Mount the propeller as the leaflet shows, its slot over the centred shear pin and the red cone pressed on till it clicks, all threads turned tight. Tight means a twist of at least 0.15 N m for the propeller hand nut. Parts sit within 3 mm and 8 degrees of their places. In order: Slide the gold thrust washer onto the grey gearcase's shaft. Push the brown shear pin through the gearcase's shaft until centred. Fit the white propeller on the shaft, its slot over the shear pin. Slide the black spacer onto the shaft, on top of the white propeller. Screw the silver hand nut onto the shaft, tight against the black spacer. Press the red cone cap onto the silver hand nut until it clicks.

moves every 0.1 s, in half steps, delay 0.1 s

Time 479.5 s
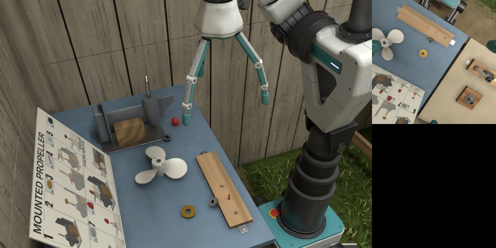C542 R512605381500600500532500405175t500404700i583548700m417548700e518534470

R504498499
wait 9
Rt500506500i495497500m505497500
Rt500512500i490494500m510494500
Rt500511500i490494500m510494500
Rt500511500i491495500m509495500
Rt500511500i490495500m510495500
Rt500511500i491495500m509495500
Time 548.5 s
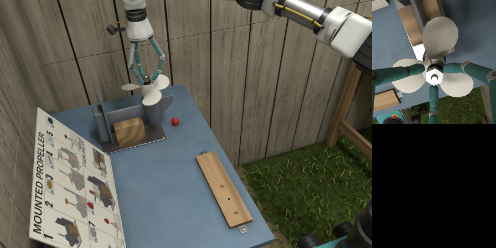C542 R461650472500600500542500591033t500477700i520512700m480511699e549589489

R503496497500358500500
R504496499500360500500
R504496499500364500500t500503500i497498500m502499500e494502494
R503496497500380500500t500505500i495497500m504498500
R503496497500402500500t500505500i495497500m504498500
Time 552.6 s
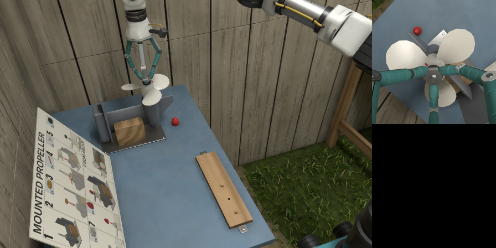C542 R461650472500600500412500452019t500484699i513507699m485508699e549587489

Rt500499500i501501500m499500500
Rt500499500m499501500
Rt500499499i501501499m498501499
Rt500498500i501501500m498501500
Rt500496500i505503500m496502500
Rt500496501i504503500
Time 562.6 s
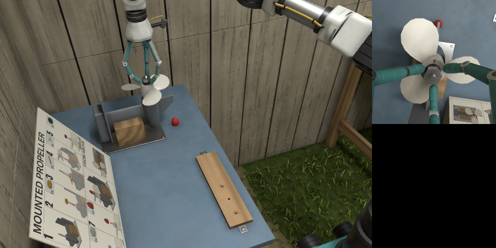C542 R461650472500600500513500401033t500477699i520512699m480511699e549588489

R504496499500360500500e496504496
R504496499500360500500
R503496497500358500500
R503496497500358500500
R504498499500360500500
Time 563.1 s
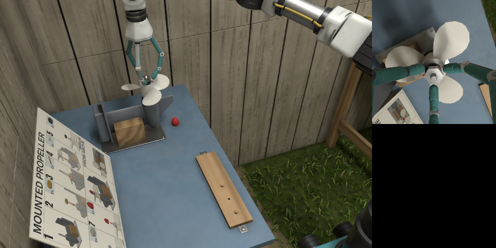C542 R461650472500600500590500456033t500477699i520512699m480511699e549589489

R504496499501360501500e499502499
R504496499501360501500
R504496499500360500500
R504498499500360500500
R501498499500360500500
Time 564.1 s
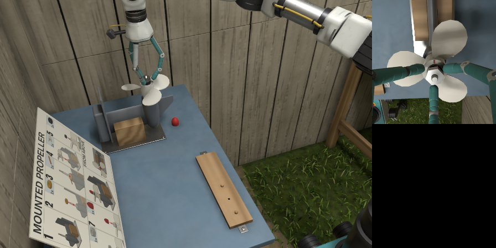C542 R461650472500600500505500600033t500477699i520512699m480511699e549589489

R504498499500362500500t500502500i498499500m502499500
R503498497500380500500t500504500i496497500m504498500
R503496497500402500500m504498500
R503496497500438500500t500504501i496498500m501500500
R503496497500466500500t500504501i495498500
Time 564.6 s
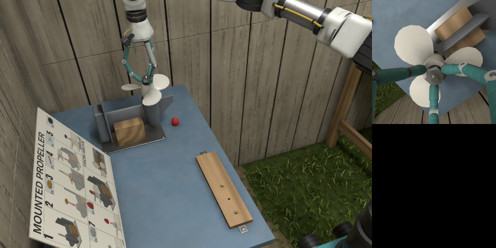C542 R461650472500600500429500570025t500481699i516509700m483510700e549590489

Rt500505500i495498500
Rt500502500i499499500m501499500
Rt500508497i490493496m511493497
Rt500516494i480487491m521488492
Rt500518493i477486490m522487491
R504496499500506500500i478487490
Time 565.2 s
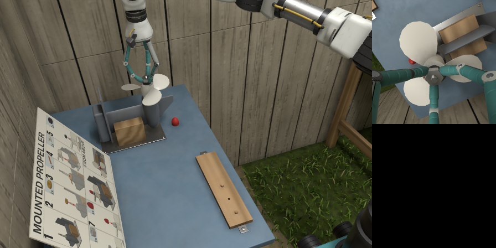C542 R461650471500600500422500563019t500485699i514508699m484509699e548590489

R503496500500534500500
R503496500500568500500e497498494
R504496499500600500500
R504496499500622500500
R504496499500634500500
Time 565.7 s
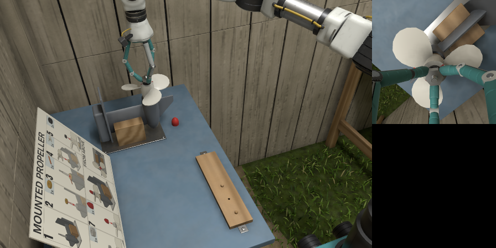C542 R461651472500600500451500587019t500485699i514508699m485510699e548590489

R504496499500640500500t500519493i474485488m523485490
R504496499501640501500t500521492i471484486m526484488e499496496
R507496498501640501500t500523491i468482484m529482486
R507496498500640500500
R507496498500640500500
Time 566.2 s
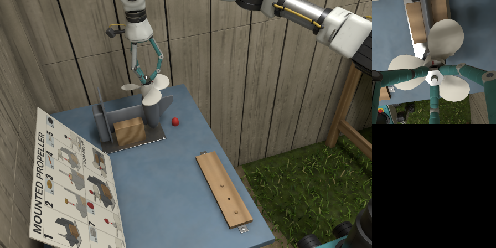C542 R461651472500600500553500585019t500485699i514507699m486510699e549589489

R506496497500642500500i468483485m528482487
R506496497500642500500
R507496496500642500500e494500494
R507496496499640501500e497496497
R507496496500640500500
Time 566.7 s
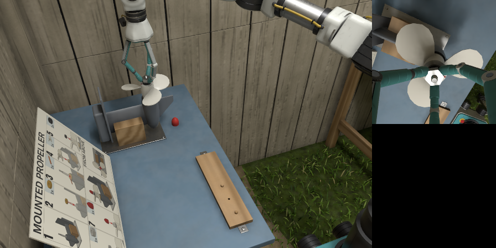C542 R461651472500600500600500503019t500485699i514507699m486509699e549589489

R506496494500640500500
R506496494500640500500
R506496494500640500500
R506496494499640501500
R504496496499640501500e494496494
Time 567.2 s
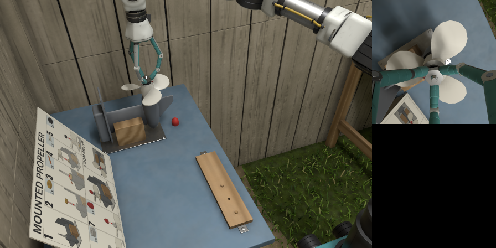C542 R461651472500600500558500418019t500485699i514507699m486509699e549588489

R503496494499642501500i468484484m527482487
R503496494500642500500
R503496494500642500500
R503496494500640500500
R501496496499640501500
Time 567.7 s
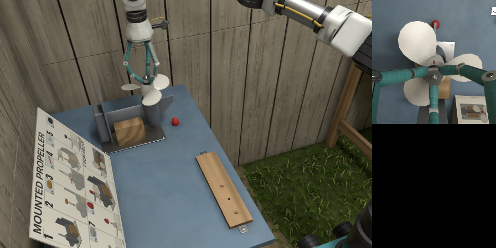C542 R461651472500600501464501407019t500484699i513507699m485508699e549587489

R501496496499636501500
R501496496499622501500e494498494
R503496497500598500500t500518494i476488490m522487491
R503496497500564500500t500506498i492496497m508496497
Rt500499500i501500500m499500500
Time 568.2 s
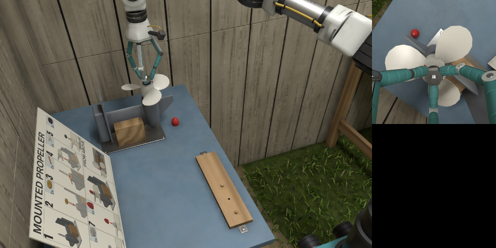C542 R461651472500600500408500460020t500484699i513508699m484508699e549587489

Rt500499500i501500500m499500500
Rt500499500i501501500m499501500
Rt500498500i501501500m499501500
Rt500496500i504503500m497502500
Rt500496500i505503500m497502500
Rm499501500
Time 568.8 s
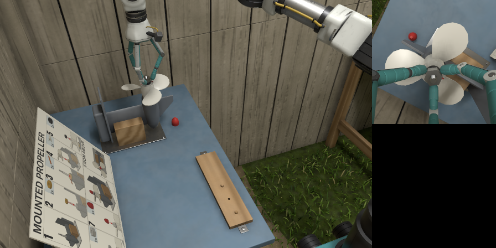C542 R461651471500600500406500465027t500480699i517509699m481510699e549587489

hold
R503496500500494500500
R503496500500468500500
R503496497500434500500
R503498497500400500500
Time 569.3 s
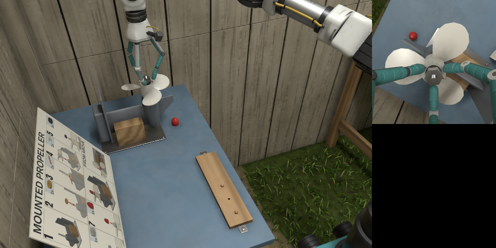C542 R461651472500600500410500457033t500477699i520511699m480511699e549587489

R504498499500378500500
R504496499500366500500
R504496499501362501500
R504496499501360501500e499504499
R503496497500360500500
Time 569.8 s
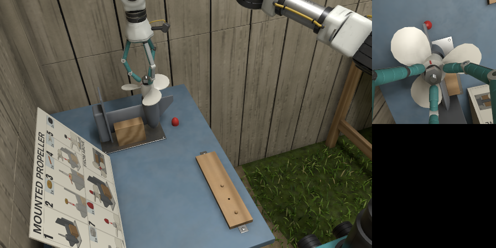C542 R461651472500600500465500406033t500477699i520511699m480511699e549588489

R503496497500360500500
R503496497500360500500
R504498499500360500500
R504498499500360500500e494500494
R504498499500360500500
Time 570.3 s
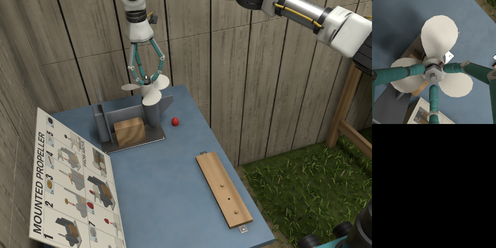C542 R461651472500600500558500419033t500477699i520511699m480511699e549589489

R503496497500360500500
R504496499500360500500
R503496500500360500500
R504496499500358500500
R504496499500358500500
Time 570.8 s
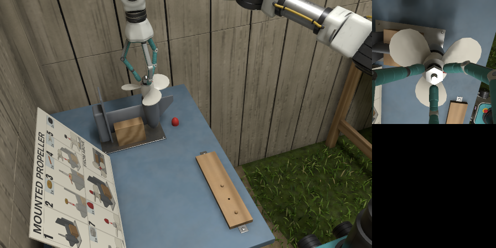C542 R461651472500600500600500503033t500477699i520511699m480511699e549589489

R504496499500358500500
R503498497500360500500e499500496
R503498497500360500500
R503496497499360501500
R504496499500360500500
